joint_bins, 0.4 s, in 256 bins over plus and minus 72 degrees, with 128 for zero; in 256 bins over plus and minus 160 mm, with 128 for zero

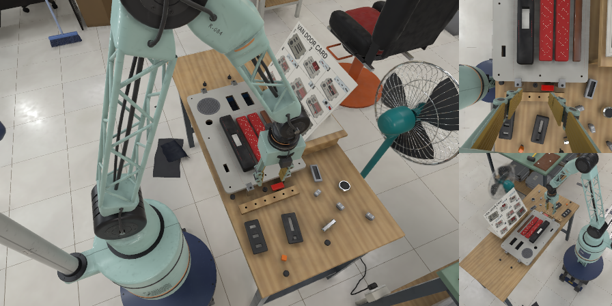R joints 92 18 134 4 29 -89, 25 -504 136, 4 0 -100, -12 -99 -1, 74. Torso joints 30. Base. Camera -403 -177 1036, 53 -20 -82, -36 -93 0

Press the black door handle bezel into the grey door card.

147 132 123 128 129 115 108 128 128 128 128
